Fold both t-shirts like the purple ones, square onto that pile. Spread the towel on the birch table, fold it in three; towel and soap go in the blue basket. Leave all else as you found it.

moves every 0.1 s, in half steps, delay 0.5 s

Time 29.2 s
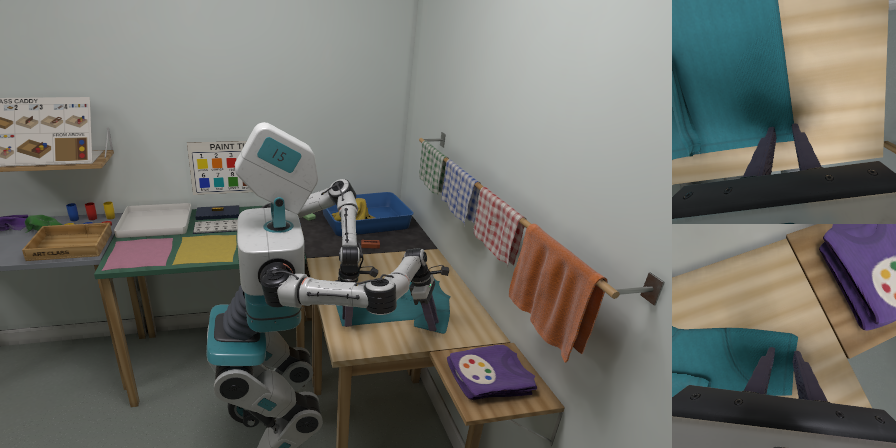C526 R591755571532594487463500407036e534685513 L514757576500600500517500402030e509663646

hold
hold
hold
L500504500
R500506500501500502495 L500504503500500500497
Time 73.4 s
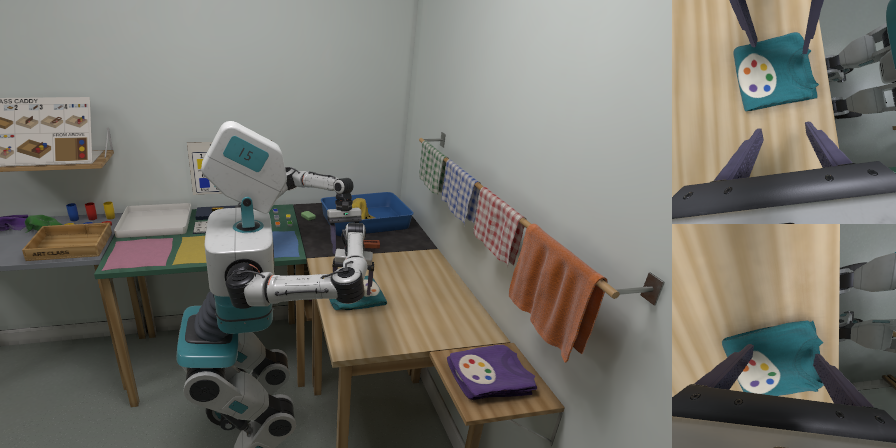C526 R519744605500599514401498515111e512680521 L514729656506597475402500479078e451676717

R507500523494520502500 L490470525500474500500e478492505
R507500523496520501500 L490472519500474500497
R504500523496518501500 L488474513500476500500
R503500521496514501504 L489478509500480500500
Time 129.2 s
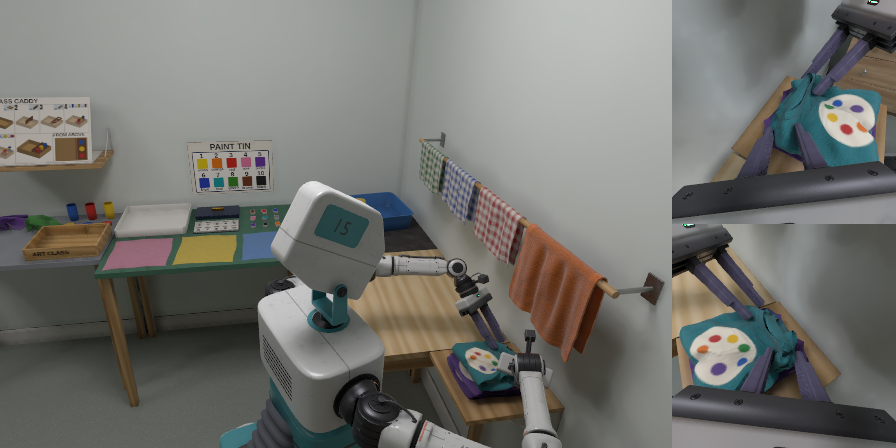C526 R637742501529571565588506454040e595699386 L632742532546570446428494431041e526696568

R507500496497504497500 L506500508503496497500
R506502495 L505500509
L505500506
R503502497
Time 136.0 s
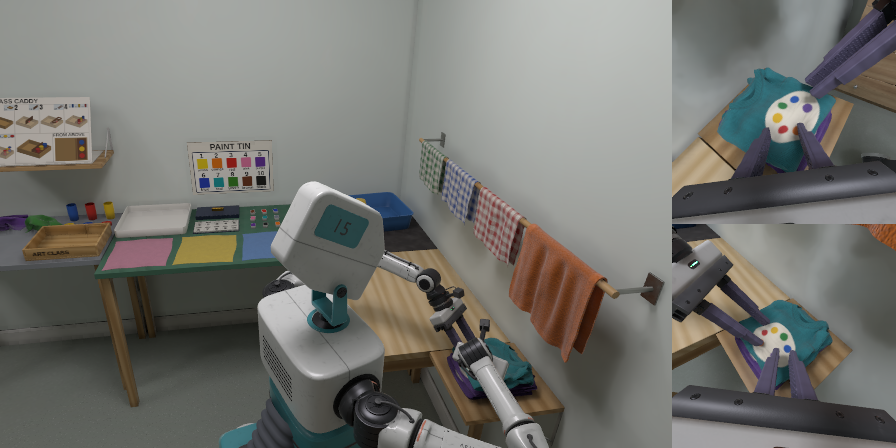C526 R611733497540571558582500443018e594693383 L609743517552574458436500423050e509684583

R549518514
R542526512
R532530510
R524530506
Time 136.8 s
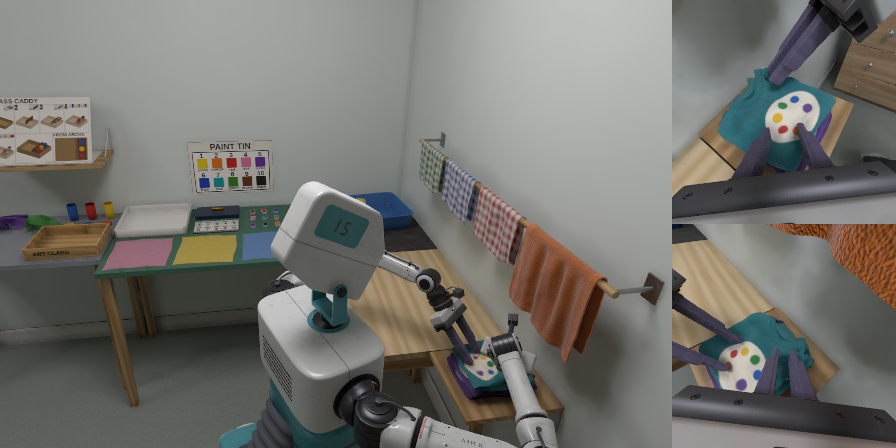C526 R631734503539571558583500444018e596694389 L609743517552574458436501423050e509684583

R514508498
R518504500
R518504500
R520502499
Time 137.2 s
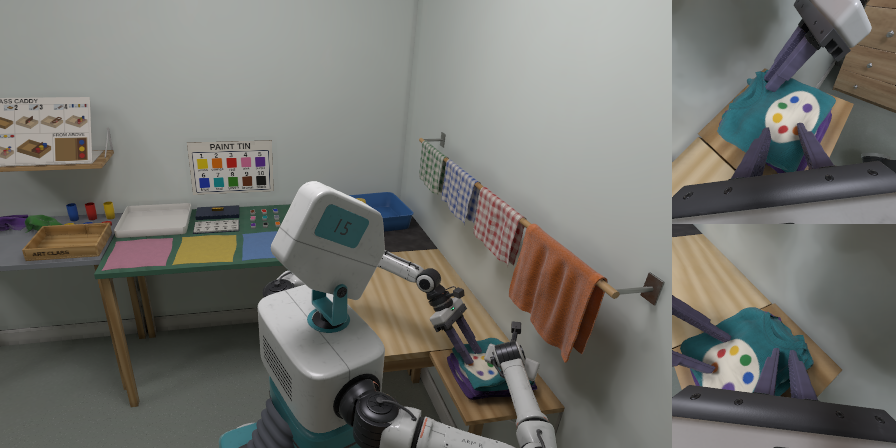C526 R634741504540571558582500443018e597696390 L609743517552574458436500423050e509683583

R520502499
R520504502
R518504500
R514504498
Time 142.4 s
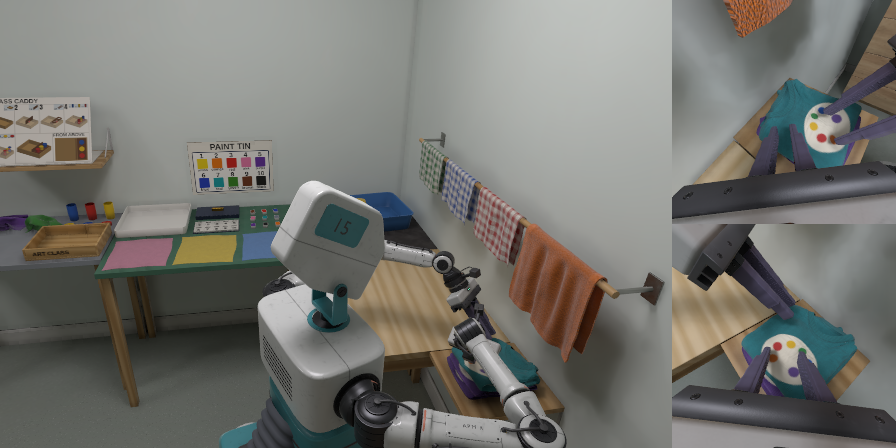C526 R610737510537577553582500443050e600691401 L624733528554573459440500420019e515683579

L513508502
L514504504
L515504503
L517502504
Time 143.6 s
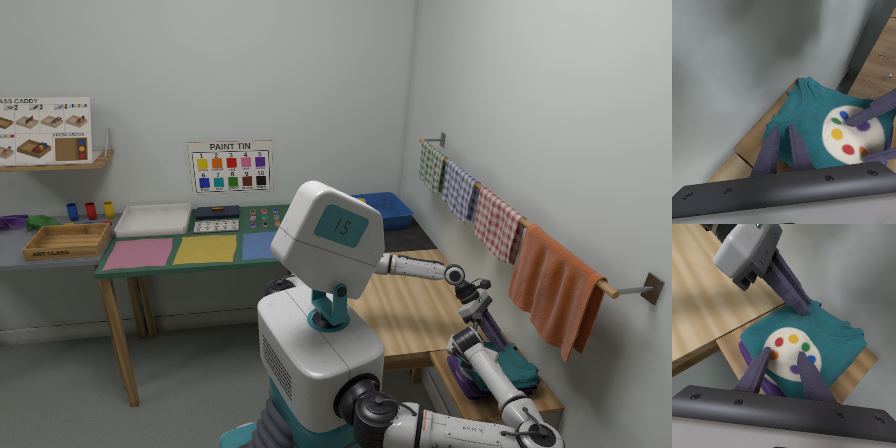C526 R610743510537576553582500443050e600694401 L635742529556571456439500421019e523693571

R497476497 L483478504
R496466495 L474470506e480470522
R495462494498500501505 L468468509501500502514e470468526
R494460490495504504500 L462468514501496502500
R494460487492508506512 L454470520501494502528
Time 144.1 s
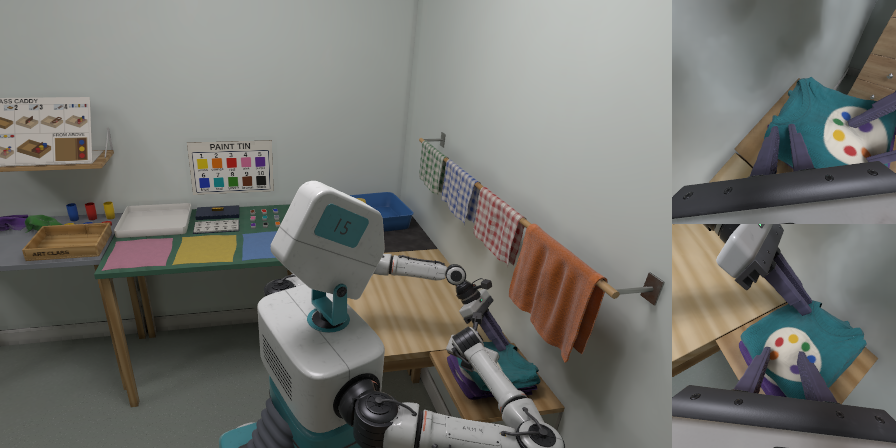C526 R610743510537576553582500443050e600694401 L636742529556571457439500421019e524693570

R493460482491510508500e499464508 L451472526503494503500
R495462475489510509507 L450472524502494506537
R494464468488510510500 L449472517503492510500
R493464464488512510506 L451472510507492515508
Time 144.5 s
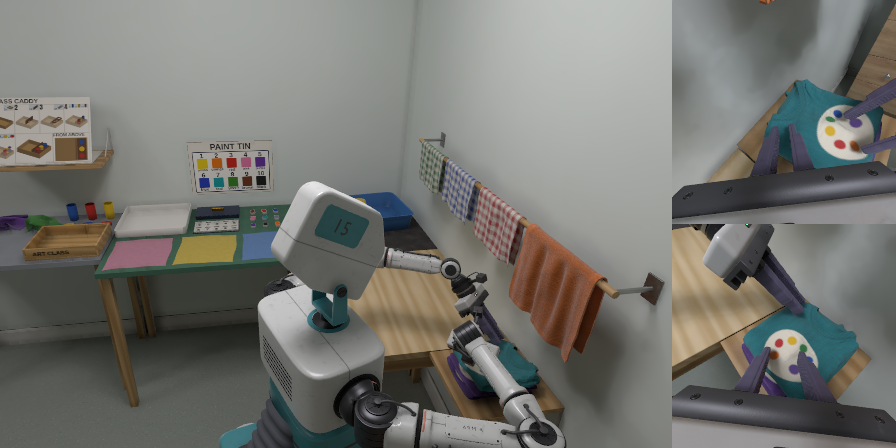C526 R609736509537577553582500443050e600691400 L630737531556571457439500421019e519688575

R492466460488512510500 L453472506510492518500
R493468458488512510506 L453474503511492519508
R496472456488510510500 L454474505511492519500
R495476454489510509505 L457472502510494521507e495454485
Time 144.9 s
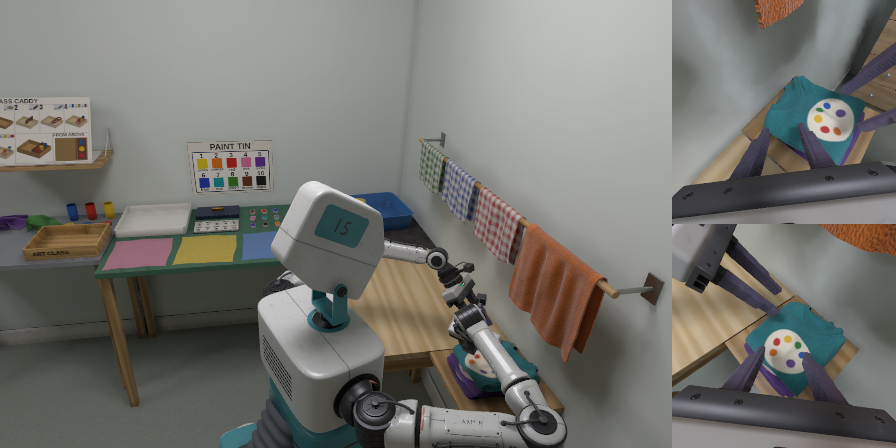C526 R608727505535582545578501438069e599684402 L620730536557573462444500417057e509682583

R495480454489510509500 L460474500508494519500
R496482456491510508504 L463476500509492516506
R496488461492508506500 L466478500509494516500
R496490467494506505500 L470478499507494515504
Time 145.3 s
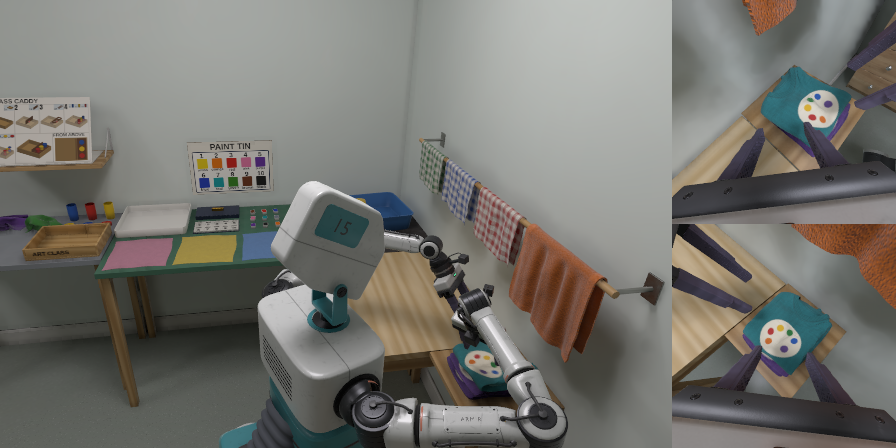C526 R606720496532588535572501431081e598678402 L609724538550581470449500414073e505673583

R499494480495504504500 L476482499506494513500
L479486500506496510500
R500502500 L489492499
hold
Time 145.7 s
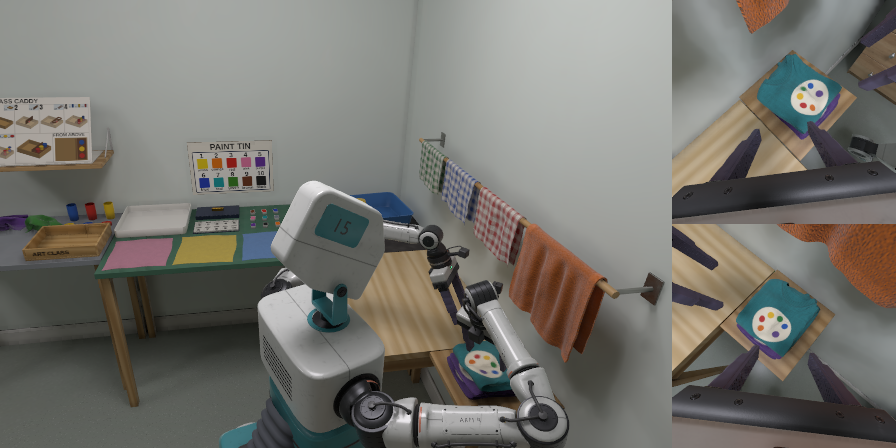C526 R605715486528592526567500426090e597675398 L600718538540589479455499411086e504664581

hold
hold
hold
R503496497502502496500 L493496511500494497500
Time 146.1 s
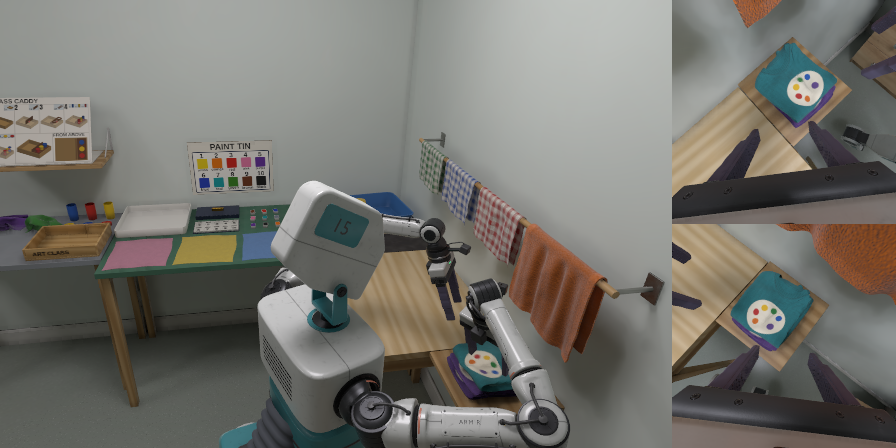C526 R604713482526594522564500423090e596675397 L595714538532594485458500409090e504659578

R506490495503504492503 L487490519501490492503
R508484494507506489500 L481486524502486487500
R509484492507508489500 L481484527501484486504e450486519
R511484491507510486500 L479484531501482486500e447488518
R513482491505510485505 L477482535503480485500
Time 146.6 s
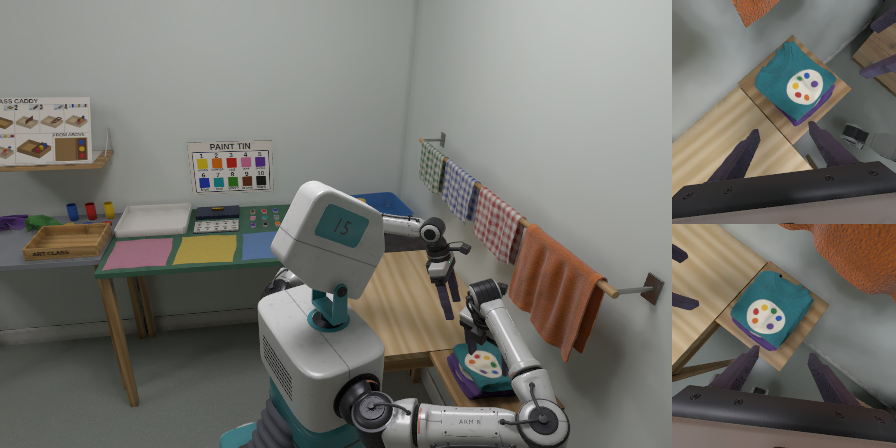C526 R604714482526594522564500423090e596675397 L594714538532594486458500409090e504659577

R513480491507510484500 L475480535503478482500
R512480490507510484500 L473478536503478482503
R512478487509510482500 L471478540503476482500
R515476487509512482504 L470478542502476480500
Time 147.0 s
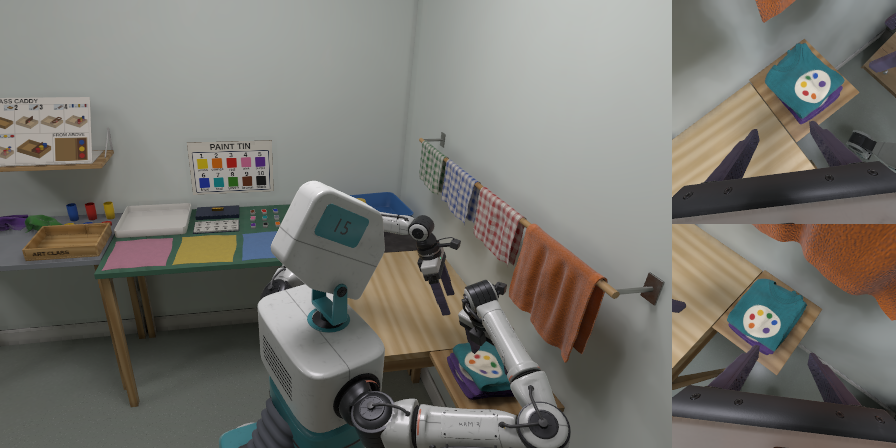C526 R606711480534591524561498421090e596674394 L591711543541591490468504405094e496657582

R515476487509512482500 L468476543503476479500
R512476487509512482500 L469476544503474479504e444502508
R514474486509514482500 L467476544503474479500
R515474487509514482504 L467474544503474479500
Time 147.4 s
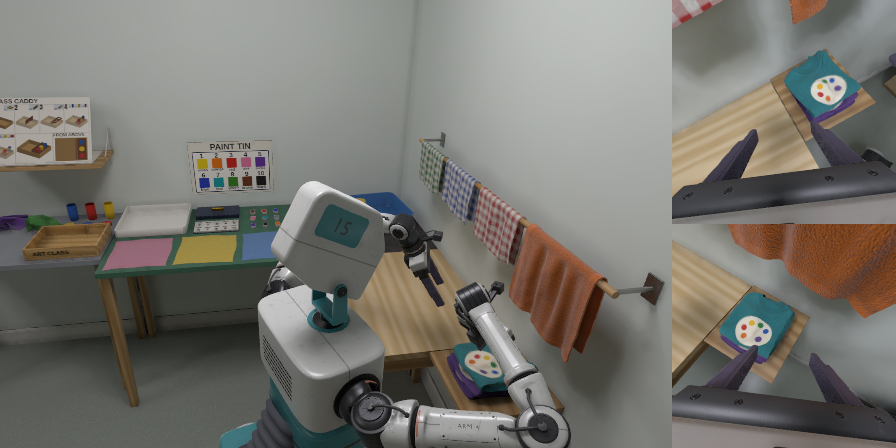C526 R609707478547585526554495416095e594673392 L585707551553585500485509402097e483657586

R515476487509512479500 L465476545503474482500
R514476486509512479500 L467474544503474482504
R513474484509512482500 L467474544503474479500
R512474487509512482503e495490494 L467476544503474479500
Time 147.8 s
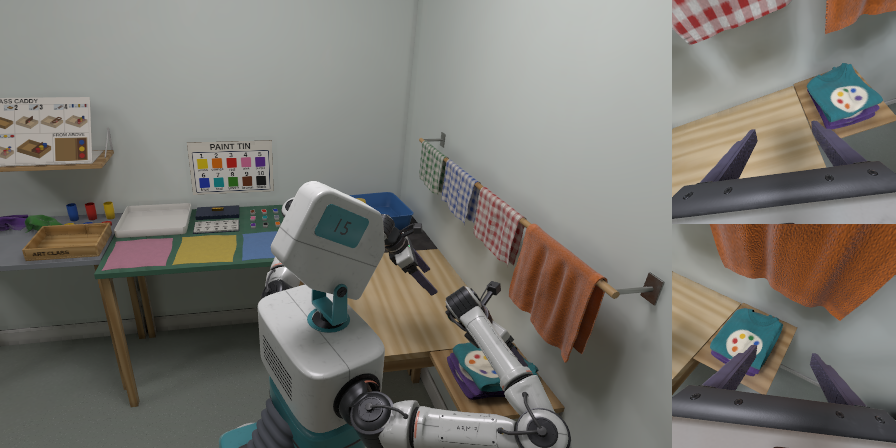C526 R612701475560575526546495411099e593672389 L578701560565575513506512401101e470658589

R512478487509512482500 L467478541503476482500e466514500
R512478487507510484500 L468476540503476482503e470510499
R511478488505510485500e495486497 L470478539503478482500
R508480488507510486503e490478495 L470480536503480485500
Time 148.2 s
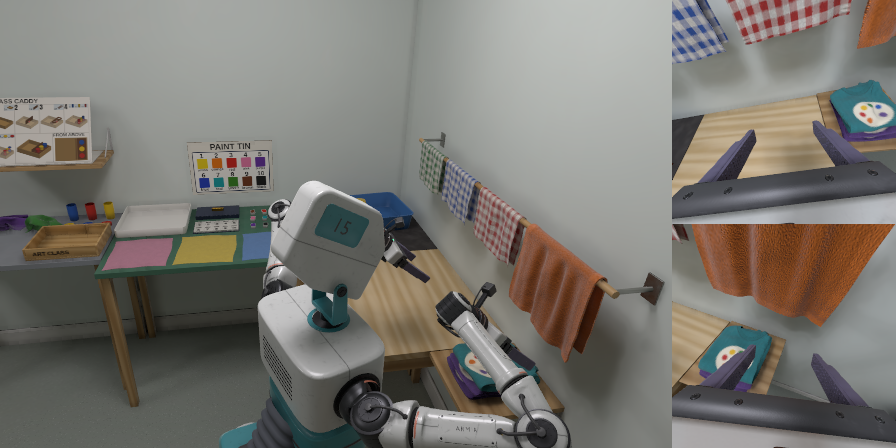C526 R615696472573564525536495407103e592671388 L571696570572563528527511404105e459662591

R508480488507510486500e493484498 L473482533503480485500
R509482489507508486500e497492500 L475484529504482486500
R506486492505506488500e497494503 L478486527502484487500
R505488493503506492500e496490501 L481488524502486490503
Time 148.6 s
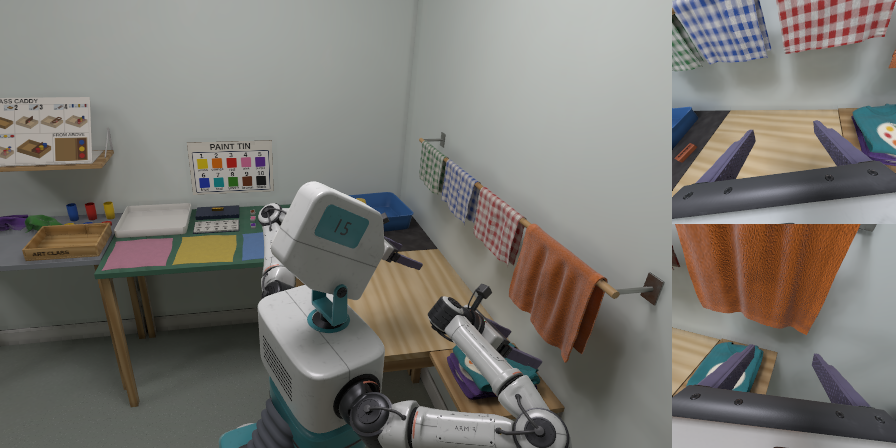C526 R618690469583552522527497404106e591670387 L564690579574551543546507412108e451665592

R503492495502504496500 L489494512500492494500
L497498503
R500500500
hold
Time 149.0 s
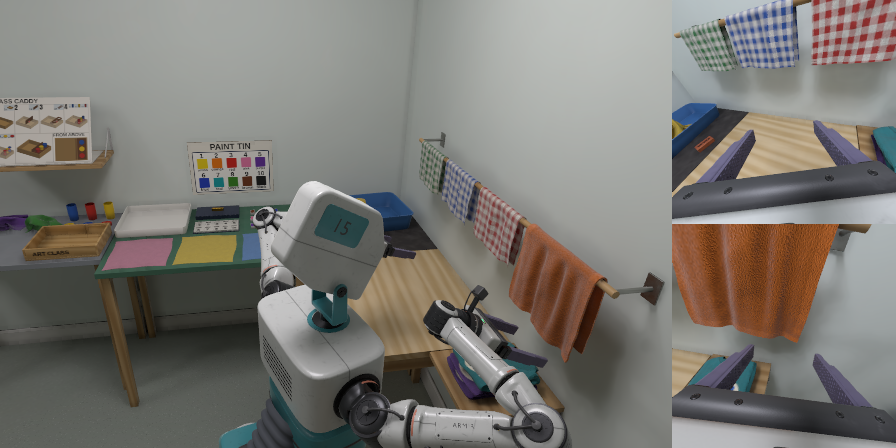C526 R620686467589542518520499402109e590666386 L558686587573541555559503419108e447669592

hold
hold
B499500497
B498500488
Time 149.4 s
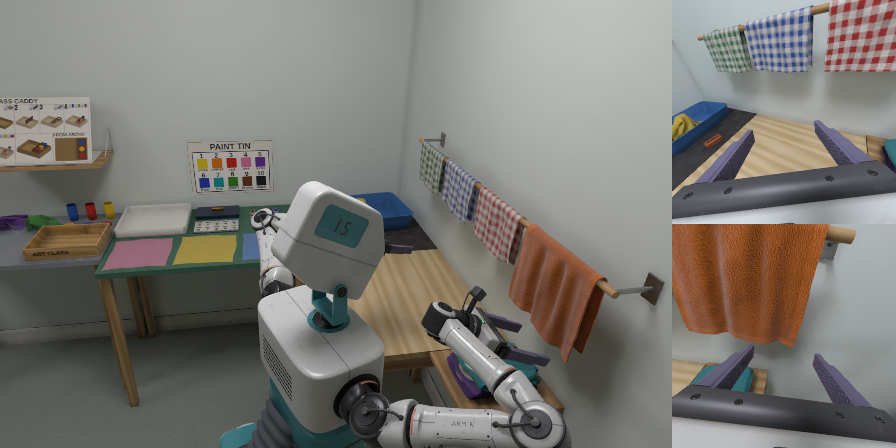C526 R620684465591538516517500401109e589665386 L555684590571537560564500423111e446670592

B497500476
R500500497 L502500499 B495500464
B493500453
B492501444
L502498499 B491501436
R500500500 B489501430
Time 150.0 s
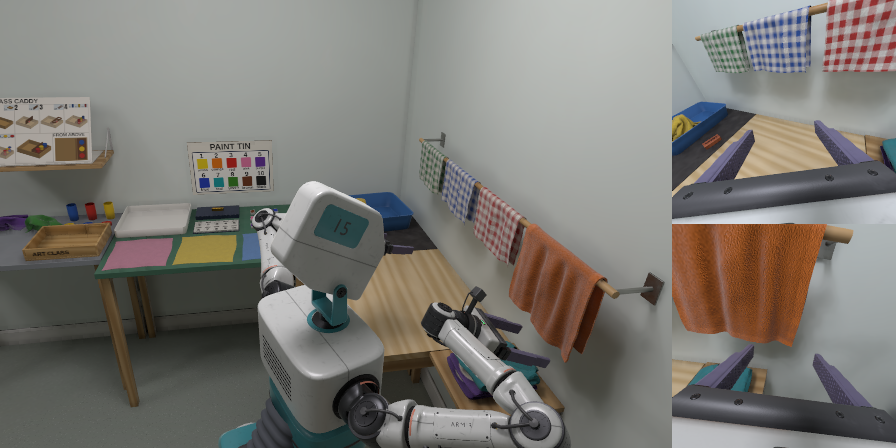C526 R620684463592538514516500401109e588665385 L557684589572537558563500422111e447670593

R500500497 B489500427
L499500498 B489500425
L500502500500502500500 B489501425
B489501428
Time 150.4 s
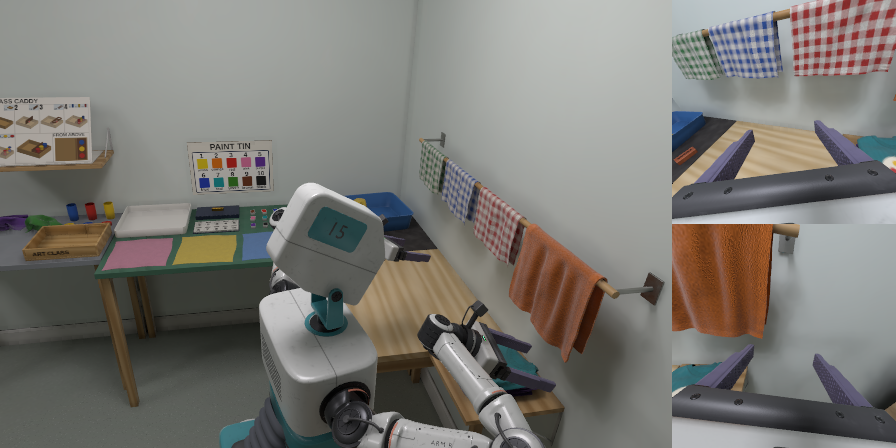C526 R616684443593538502502500400109e574665369 L571684576579537548552500414111e463670595

B490501433
B491501439
B493500448
B494500458
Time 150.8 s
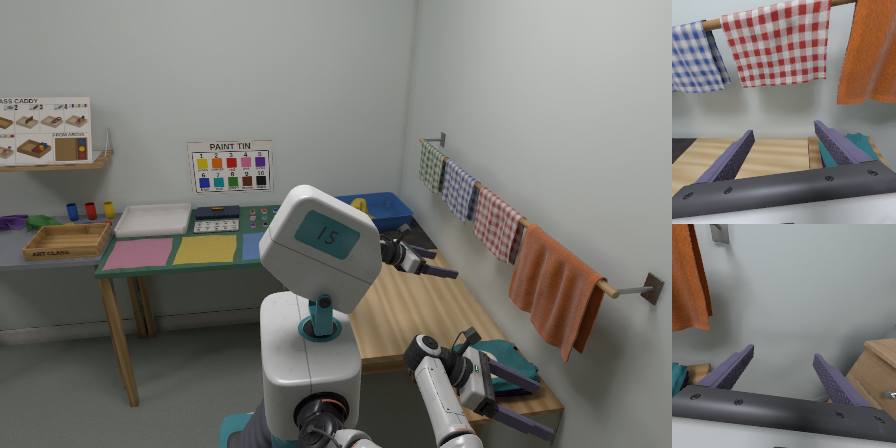C526 R605684412591538481480500402109e546665349 L590684551588537529532500405111e489669594

R501502502 B496500469
L500500503 B497500481
R501500502 L500500503 B499500492
R501500502 L500500503500498500500 B498500495
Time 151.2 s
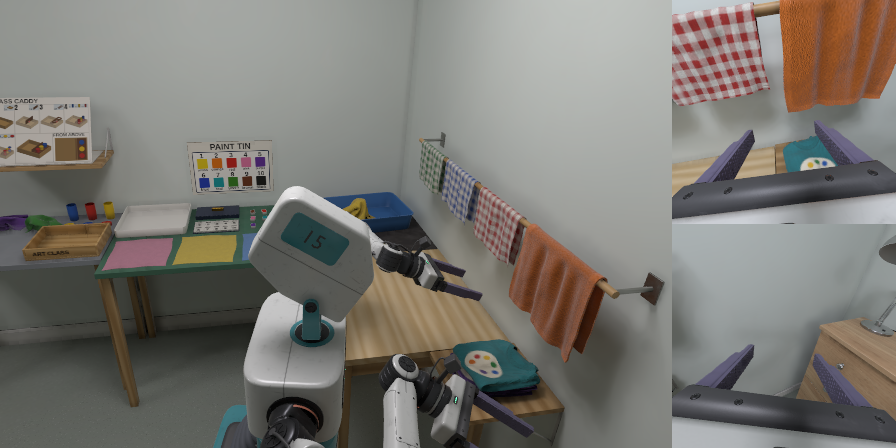C526 R587684386585538463460500408109e517665337 L602684526592537510510500401111e512670588

B496500489
L499500498500500500500 B493500480
B490500471
B487501463
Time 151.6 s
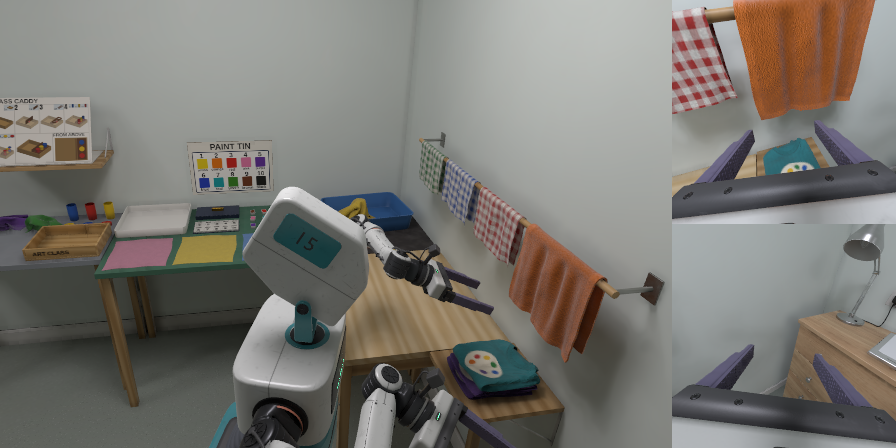C526 R577684375581538454451500413109e503665333 L606684512593537500500500400111e523670584

R499498498 B485501456
B482501450
R499500498 L500498497 B480501443
B479501437
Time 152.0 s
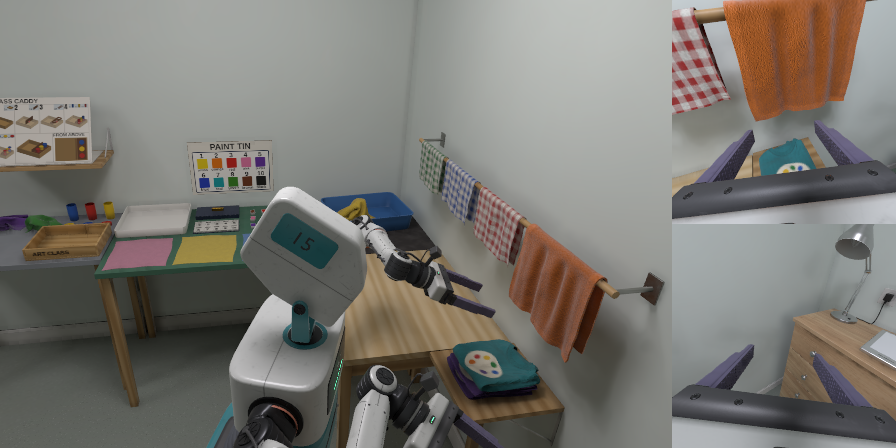C526 R573684372579538451448500415109e497665333 L606684508593537498498500400111e526670582

B477501433
B475501429
B474502425
L500500500 B473502422
